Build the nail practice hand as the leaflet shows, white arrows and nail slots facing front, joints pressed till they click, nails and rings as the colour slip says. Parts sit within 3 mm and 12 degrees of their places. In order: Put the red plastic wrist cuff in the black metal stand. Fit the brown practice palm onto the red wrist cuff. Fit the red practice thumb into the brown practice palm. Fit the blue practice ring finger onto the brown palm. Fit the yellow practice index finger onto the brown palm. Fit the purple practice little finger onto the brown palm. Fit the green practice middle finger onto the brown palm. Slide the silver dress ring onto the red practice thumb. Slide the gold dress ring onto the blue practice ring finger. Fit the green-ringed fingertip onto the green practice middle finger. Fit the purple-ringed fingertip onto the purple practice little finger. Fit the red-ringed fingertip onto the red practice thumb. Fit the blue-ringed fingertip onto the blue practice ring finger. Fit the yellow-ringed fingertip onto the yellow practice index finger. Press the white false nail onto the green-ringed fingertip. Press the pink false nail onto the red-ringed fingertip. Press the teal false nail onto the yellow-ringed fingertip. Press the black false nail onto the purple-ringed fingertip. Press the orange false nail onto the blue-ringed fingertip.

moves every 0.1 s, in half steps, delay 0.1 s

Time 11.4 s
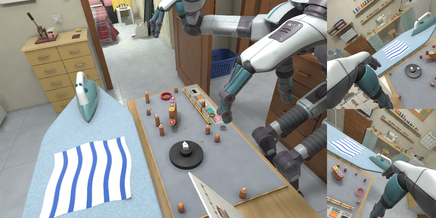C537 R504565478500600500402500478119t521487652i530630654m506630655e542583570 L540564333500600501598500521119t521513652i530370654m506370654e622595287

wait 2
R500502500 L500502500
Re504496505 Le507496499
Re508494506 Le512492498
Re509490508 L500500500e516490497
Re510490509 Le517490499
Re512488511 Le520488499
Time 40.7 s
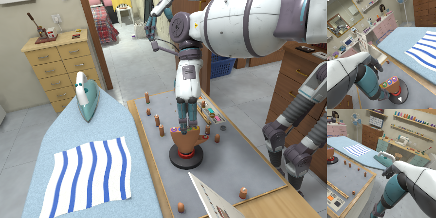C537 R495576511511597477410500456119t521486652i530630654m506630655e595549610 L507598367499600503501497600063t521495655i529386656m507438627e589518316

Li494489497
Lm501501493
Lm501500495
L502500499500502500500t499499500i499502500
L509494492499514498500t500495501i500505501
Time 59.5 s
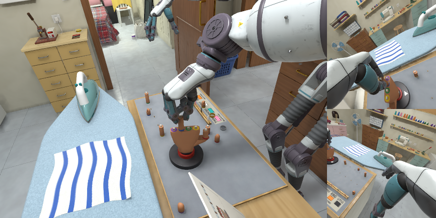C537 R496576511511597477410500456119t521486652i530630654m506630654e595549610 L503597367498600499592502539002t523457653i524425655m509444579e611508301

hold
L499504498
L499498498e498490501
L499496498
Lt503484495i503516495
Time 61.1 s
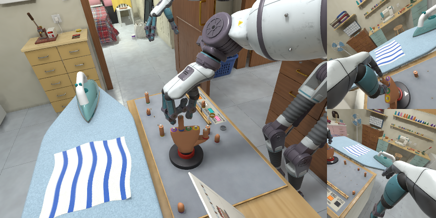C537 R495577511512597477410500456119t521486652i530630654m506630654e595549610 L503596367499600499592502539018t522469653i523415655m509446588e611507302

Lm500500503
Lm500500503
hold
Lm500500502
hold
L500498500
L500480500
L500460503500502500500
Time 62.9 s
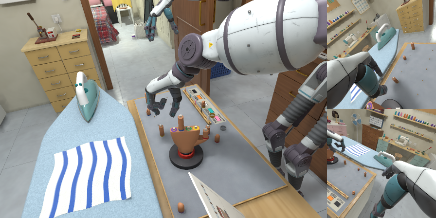C537 R495576511511597477410500456119t521486652i530630654m506630654e595549610 L489609390498600500593502463019t521470653i522415655m509446592e595515312

L479572531501532502500e464542525
L490556513
L497530503
L503512500501500502500
hold
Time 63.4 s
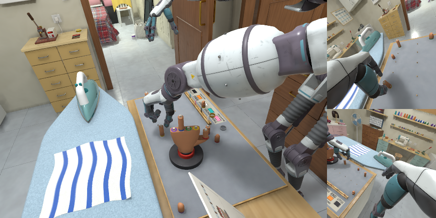C537 R495577510512597477410500456119t521486652i530630654m506630654e595549610 L485623396498600501584502446019t521470653i522415655m509446592e590522315

hold
L499514498500502500500
L500526497
L500532497
L499528498t500499500i500502500
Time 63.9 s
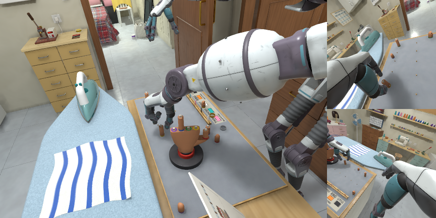C537 R495577511512597477410500456119t521486652i530630654m506630654e595549610 L485626396498600501584503445019t521470653i522415655m509446592e589524315

L500518500t500496500i501505500
Lt500496500i501505500
Lt500496500i501505500
Lt500497500i500505500
Lt500497500i500505500
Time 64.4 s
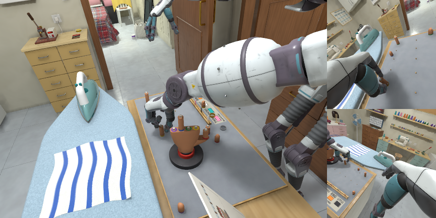C537 R495576511511597477410500456119t521486652i530630654m506630654e595549610 L485629396498600501584503445011t522465653i524421655m509446592e589526316

Lt500497500i501505500
Lt500496500i501505500
Lt500496500i501505500
Lt499500500i500501500
Lt500492498i501509497m500500499
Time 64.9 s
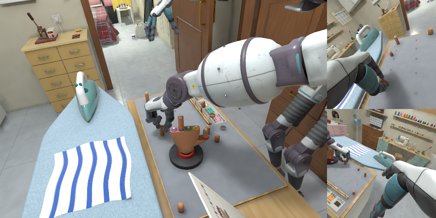C537 R495577511512597477410500456119t521486652i530630654m506630654e595549610 L485629396498600501584503445005t522462653i524426656m509446592e589526316

Lt502484495i503517493m500500496
Lt503477492i504522491
L500488500m500500496
L502472499i503521492m500500496e503482497
L505450496500496500500m500500496e511464494
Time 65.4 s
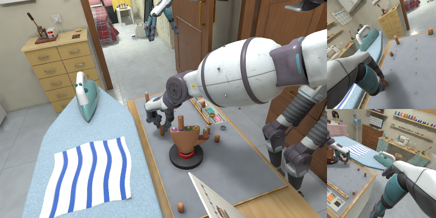C537 R495577510512597477410500456119t521486652i530630654m506630654e595549610 L485628396498600502584503445002t520460652i526428655m509446588e589524315

L511438491500488500500i502522491m500500496e520462486
L523422481500472500500e541474468
L537422469500456497500t505479493m500500496e554482458
L542412457500444500500
L547416456500440500500
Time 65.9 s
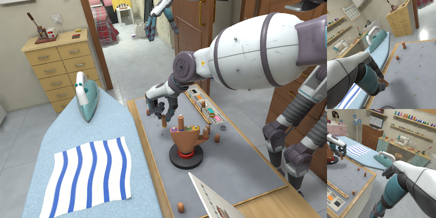C537 R495576511511597477410500456119t521486652i530630654m506630654e595549610 L490610391498600501594503466002t520460652i524428655m509446582e600517307

L548418458499440498500t506479493m500499498
L546416459499440498500e540460480
Re501500502 L548418458499438498500e532452489
L551422458499438498500e526456494
L550430456499436498500e522458498
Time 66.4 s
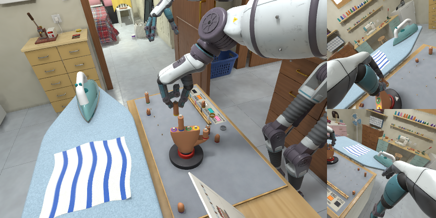C537 R495577511512597477410500456119t521486652i530630654m506630654e595548610 L503589379497600501598503520003t521460652i524428655m509445579e611508301

L554468452499434496500e508472504
L548512455497436497500
L542552463496444495500
L525562477496464495500
L509552490497484497500
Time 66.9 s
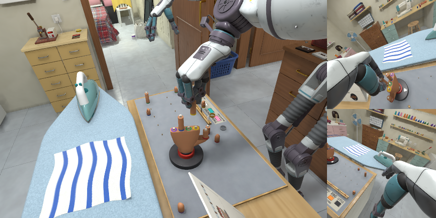C537 R495576511511597477410500456119t521486652i530630654m506630654e595549610 L514588368497600500575503566003t521460652i524428655m509445579e611508301

L504532499
hold
L501500502499500498500
hold
hold
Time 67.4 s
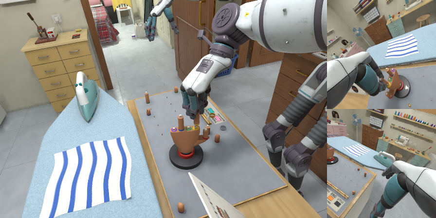C537 R496576511511597477410500456119t521486652i530630654m506630654e595549610 L515593367498600499572502569003t521460652i524428655m509445579e610510302

L499502498500496500500e497494503
L499504496501492502500e497496503
L499502496501490502500e494496505
L497502497503488500500
L499506498
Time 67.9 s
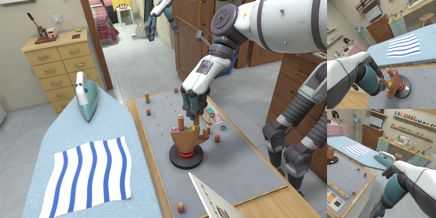C537 R495576511511597477410500456119t521486652i530630654m506630654e595549610 L515594367498600499569502573003t521460652i524428655m509445579e609509303

L499510498
L499514498
L500514500
hold
hold
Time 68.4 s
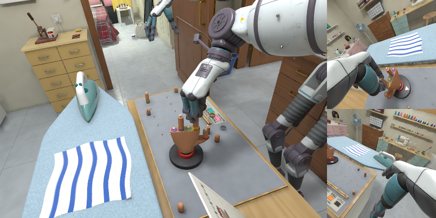C537 R495577510512597477410500456119t521486652i530630654m506630654e595549610 L515597367498600500567501574003t521460652i524428655m509445579e608510303

hold
L500504500
L500508500
L500512500499502498500
L500512500
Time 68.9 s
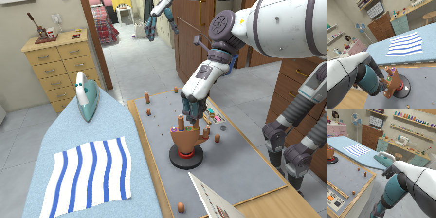C537 R495576511511597477410500456119t521486652i530630654m506630654e595549610 L515598367498600500567502574003t521460652i524428655m509445579e608511303

hold
hold
L499504498
L500498500
L500496500
Lt504484495i503516494
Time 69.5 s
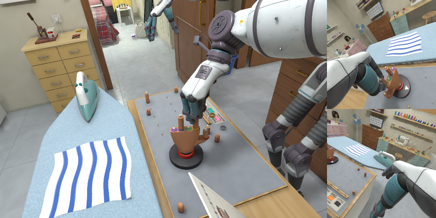C537 R495577511512597477410500456119t521486652i530630654m506630654e595549610 L515597367498600499567502574003t521460652i524428655m509445579e607511303

Lt501494499i501506499
Lt500501500i500499500
hold
Li500500499
Lt500500499i500500499
Lt500502500i499498500
Lt500507500i498491500m500500502
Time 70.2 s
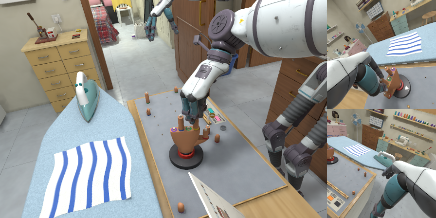C537 R495576510512597477410500456119t521486652i530630654m506630654e595549610 L515597367498600499567502574007t521462652i524426654m509445579e608511303

Lt500510500i498488500m500503505
Lt500506500i499491500m500501508
Lt500501500m500500505
Lm500500504
Lt500499501m500500503
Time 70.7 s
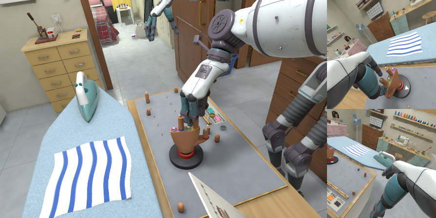C537 R495577511512597477410500456119t521486652i530630654m506630654e595549610 L515597367498600499567502574019t521470653i523414655m509446586e608511303

hold
Lm500500503
Lm500500503
hold
L500496500m500499502
L500478500
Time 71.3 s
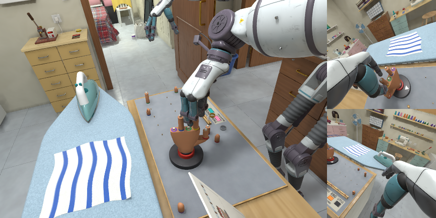C537 R495577511512597477410500456119t521486652i530630654m506630654e595549610 L515597367498600499567502574019t521470654i523414655m509446591e608511303

L503458503e505474503
L512444521500498500500
L524446542498496501500
L535484564497492500500
L541530575499492498500e450502534
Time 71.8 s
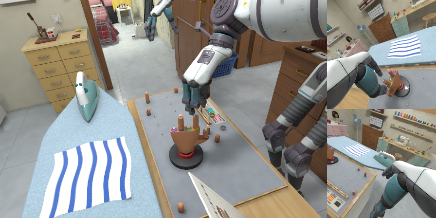C537 R496576510512597477410500456119t521486652i530630654m506630654e595549610 L518586372497600499566503575019t521470654i523414655m509446592e606505305

L537572570500492497500e443518537
L531590560499494498500
L525598549499494498500
L524602542500496500500e449554532
L522600539500496500500e453554531
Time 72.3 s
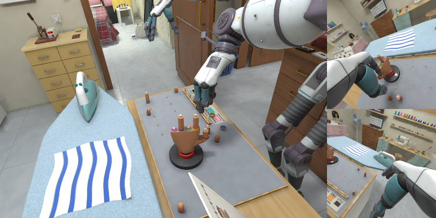C537 R495577511512597477410500456119t521486652i530630654m506630654e595549610 L527606388499600498561503579019t521470654i523414655m509446592e592514314

L521594535500496500500e459554529
L514580523e469548523
L505560509e482534515
L501530502
hold
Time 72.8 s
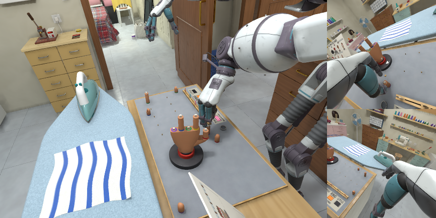C537 R495577511512597477410500456119t521486652i530630654m506630654e595549610 L530626394499600497559503580019t521470654i523414655m509446592e585524320

L500500500
L500500500
L500502500
L499512498500498500500
L499524496502496499500
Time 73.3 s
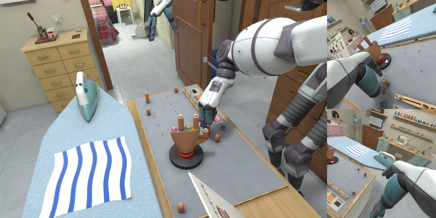C537 R495577511511597477410500456119t521486652i530630654m506630654e595549610 L530626394498600498559503580019t521470654i523414655m509446592e585525320

L500530497502496499500
L499528498t500497500i500501500
L500518500t500494500i500504500
L500506500
Lt500495500i500504500
